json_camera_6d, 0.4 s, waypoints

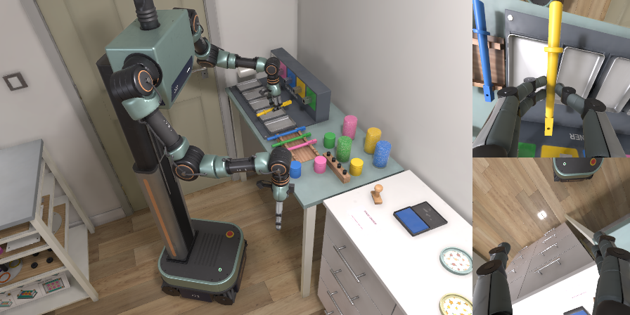R 161 187 1259, 10 74 67, 22 -67 71, 126, tips 0 -75 146, 12 74 147, -12 74 147. L 198 -263 1827, 10 74 67, -47 -56 69, 9, tips 0 13 145, 12 -13 147, -12 -13 146. Base. Camera 1976, -10 -74 -66
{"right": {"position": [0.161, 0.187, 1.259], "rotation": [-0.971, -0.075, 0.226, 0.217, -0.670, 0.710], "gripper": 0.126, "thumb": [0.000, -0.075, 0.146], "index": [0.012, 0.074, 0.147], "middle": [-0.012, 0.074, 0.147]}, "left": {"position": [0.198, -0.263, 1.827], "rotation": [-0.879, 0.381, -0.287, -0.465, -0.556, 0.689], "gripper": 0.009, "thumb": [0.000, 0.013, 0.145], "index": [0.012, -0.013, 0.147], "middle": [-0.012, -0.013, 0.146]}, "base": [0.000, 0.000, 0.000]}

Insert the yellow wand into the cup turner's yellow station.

{"right": {"position": [0.158, 0.181, 1.261], "rotation": [-0.971, -0.072, 0.228, 0.217, -0.668, 0.712], "gripper": 0.126, "thumb": [0.000, -0.075, 0.146], "index": [0.012, 0.074, 0.147], "middle": [-0.012, 0.074, 0.147]}, "left": {"position": [0.195, -0.266, 1.832], "rotation": [-0.879, 0.380, -0.287, -0.465, -0.554, 0.691], "gripper": 0.000, "thumb": [0.000, -0.008, 0.135], "index": [0.012, 0.003, 0.139], "middle": [-0.012, 0.003, 0.139]}, "base": [0.000, 0.001, 0.000]}
